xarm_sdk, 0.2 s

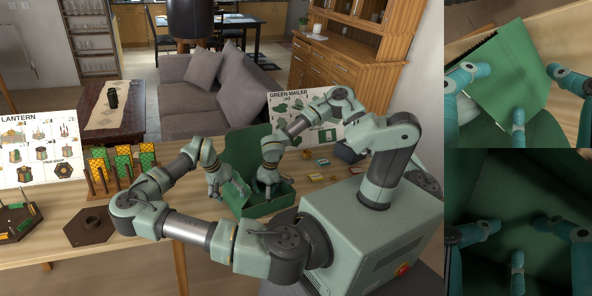R 439 -35 816, 1 0 -100, 2 100 0, 48, tips 0 -32 145, 27 15 145, -29 16 145. L 430 132 913, -1 -46 -89, 2 89 -46, 79, tips 0 48 147, 42 -22 147, -41 -23 147. Base. Camera -227 502 1605, 74 -37 -56, -44 -90 1
right.set_servo_cartesian([438.5, -35.5, 815.8, 179.7, 0.4, 179.0])
right.set_gripper_position(288)
right.move_thumb(0.0, -32.5, 144.8)
right.move_index(27.2, 14.9, 144.6)
right.move_middle(-28.7, 15.9, 145.0)
left.set_servo_cartesian([430.0, 131.5, 912.5, -152.7, 0.0, 178.6])
left.set_gripper_position(472)
left.move_thumb(0.0, 48.0, 146.9)
left.move_index(41.6, -22.4, 146.6)
left.move_middle(-41.3, -22.9, 146.6)
base.move(0.0, 0.0, 0.0)

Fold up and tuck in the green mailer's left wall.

right.set_servo_cartesian([437.8, -37.7, 805.8, 179.1, 0.3, 179.1])
right.set_gripper_position(337)
right.move_thumb(0.0, -36.7, 146.5)
right.move_index(30.6, 17.6, 146.4)
right.move_middle(-31.5, 17.8, 146.1)
left.set_servo_cartesian([430.1, 100.0, 888.5, -159.2, -0.2, 178.7])
left.set_gripper_position(478)
left.move_thumb(0.0, 48.2, 146.9)
left.move_index(41.3, -23.8, 146.8)
left.move_middle(-41.3, -23.7, 146.7)
